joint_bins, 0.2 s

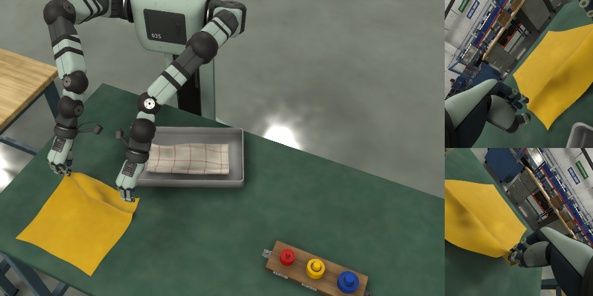R joints 118 9 38 72 41 0 -12, 675 -150 71, 6 -1 -100, 98 -18 6, 0, tips 13 34 105, 18 43 106, 3 39 105, -11 38 102. L joints 112 -1 38 54 30 -13 -28, 705 54 70, 5 -1 -100, -98 19 -5, 15, tips 9 -22 102, 22 -48 107, 3 -51 107, -12 -53 104. Torso joints 652. Base. Camera 1354 482 1159, -62 -14 -77, -23 97 0

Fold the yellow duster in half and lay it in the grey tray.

128 128 128 128 128 128 128 2 128 128 128 128 128 128 128 128 128 128 128 128 128 127 128 129 128 129 129 170 129 133 128 127 121 127 129 120 127 129 124 127 128 128 128 128
